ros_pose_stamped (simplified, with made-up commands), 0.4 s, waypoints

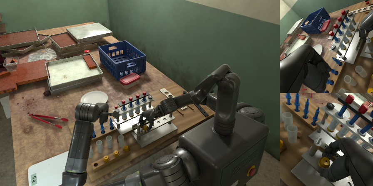R 437 75 96, -8 20 -98, 96 26 -3, 27, tips 15 26 124, 24 68 126, 6 69 125, -10 43 56, -22 42 51. L 476 287 239, 11 -8 -99, -78 61 -14, 0, tips 21 -44 81, 17 -47 124, 6 -44 75, -10 -40 66, -22 -39 60. Base. Camera -122 467 886, 66 -42 -62, -53 -85 1
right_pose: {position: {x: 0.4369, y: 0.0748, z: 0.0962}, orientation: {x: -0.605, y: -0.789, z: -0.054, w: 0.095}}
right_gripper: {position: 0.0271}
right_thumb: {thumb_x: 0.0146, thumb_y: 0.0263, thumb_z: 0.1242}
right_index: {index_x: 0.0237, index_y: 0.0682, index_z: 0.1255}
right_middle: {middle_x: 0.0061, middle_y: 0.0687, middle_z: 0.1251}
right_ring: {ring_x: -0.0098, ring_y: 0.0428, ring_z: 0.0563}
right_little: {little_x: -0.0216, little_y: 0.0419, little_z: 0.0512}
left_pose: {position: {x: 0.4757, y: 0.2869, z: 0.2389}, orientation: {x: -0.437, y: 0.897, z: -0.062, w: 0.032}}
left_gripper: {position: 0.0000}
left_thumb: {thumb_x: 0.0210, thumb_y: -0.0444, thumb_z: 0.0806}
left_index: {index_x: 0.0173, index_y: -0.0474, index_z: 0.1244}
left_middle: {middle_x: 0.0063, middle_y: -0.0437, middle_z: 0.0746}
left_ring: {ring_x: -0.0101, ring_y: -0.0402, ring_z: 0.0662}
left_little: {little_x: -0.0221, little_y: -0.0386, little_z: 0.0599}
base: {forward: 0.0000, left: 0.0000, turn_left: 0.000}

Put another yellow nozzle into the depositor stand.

right_pose: {position: {x: 0.4370, y: 0.0748, z: 0.0964}, orientation: {x: -0.605, y: -0.789, z: -0.054, w: 0.095}}
right_gripper: {position: 0.0270}
right_thumb: {thumb_x: 0.0149, thumb_y: 0.0262, thumb_z: 0.1243}
right_index: {index_x: 0.0238, index_y: 0.0688, index_z: 0.1258}
right_middle: {middle_x: 0.0061, middle_y: 0.0694, middle_z: 0.1254}
right_ring: {ring_x: -0.0100, ring_y: 0.0426, ring_z: 0.0567}
right_little: {little_x: -0.0212, little_y: 0.0418, little_z: 0.0516}
left_pose: {position: {x: 0.4757, y: 0.2868, z: 0.2389}, orientation: {x: -0.437, y: 0.897, z: -0.061, w: 0.032}}
left_thumb: {thumb_x: 0.0210, thumb_y: -0.0445, thumb_z: 0.0806}
left_index: {index_x: 0.0163, index_y: -0.0481, index_z: 0.1246}
left_middle: {middle_x: 0.0063, middle_y: -0.0437, middle_z: 0.0745}
left_ring: {ring_x: -0.0101, ring_y: -0.0397, ring_z: 0.0665}
left_little: {little_x: -0.0218, little_y: -0.0384, little_z: 0.0602}
base: {forward: 0.0000, left: -0.0001, turn_left: 0.000}
